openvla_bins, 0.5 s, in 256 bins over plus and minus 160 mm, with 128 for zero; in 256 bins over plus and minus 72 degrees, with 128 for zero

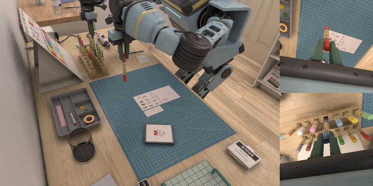R -267 -336 1078, -1 76 65, 46 58 -68, 15. L -68 -159 836, -1 76 65, 85 -34 41, 15. Base. Camera 652, 1 -76 -65

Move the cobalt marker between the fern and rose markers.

91 142 114 128 128 128 0 128 128 128 128 128 128 1 128 128 128
